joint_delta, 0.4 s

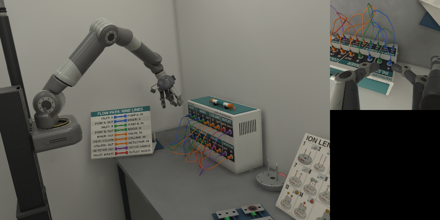R joints 15 42 45 93 -77 62 -57, 722 112 292, 35 -18 -92, -5 98 -21, 32, tips 0 -27 166, 30 119 161, 0 28 169, -30 116 164. Torso joints 961. Base. Camera 29 -1414 689, 36 90 -25, 91 -40 -11

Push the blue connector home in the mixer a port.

R500500500500500500500620t500436510i500471517m500557510r500480512
